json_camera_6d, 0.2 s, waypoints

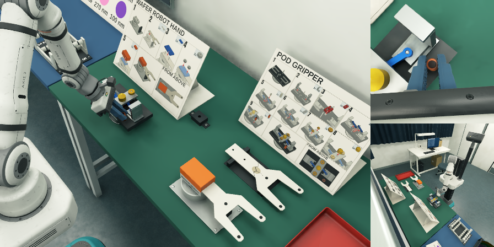R -219 -31 1432, 59 55 59, -7 76 -64, 15. Base. Camera 1142, 0 -65 -76
{"arm": {"position": [-0.219, -0.031, 1.432], "rotation": [0.802, -0.341, -0.491, -0.071, 0.762, -0.644], "gripper": 0.015}, "base": [0.000, 0.000, 0.000]}

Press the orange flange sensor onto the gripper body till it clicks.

{"arm": {"position": [-0.219, -0.031, 1.432], "rotation": [0.802, -0.341, -0.491, -0.070, 0.762, -0.644], "gripper": 0.000}, "base": [0.000, 0.000, 0.000]}
